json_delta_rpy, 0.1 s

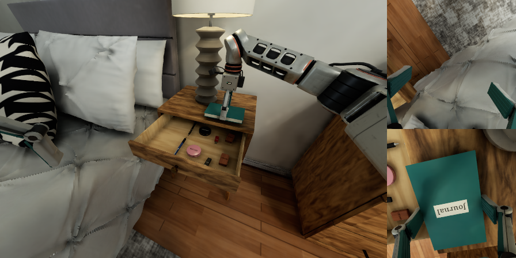R 804 -378 132, 0 0 -100, 72 -69 0, 109. L 583 208 269, 0 0 -100, 0 100 0, 144. Camera 364 -33 452, 72 -30 -62, -38 -92 0

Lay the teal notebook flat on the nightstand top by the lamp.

{"right": {"position": {"x": -2.5, "y": -3.4, "z": -4.6}, "grip": 0.71}}
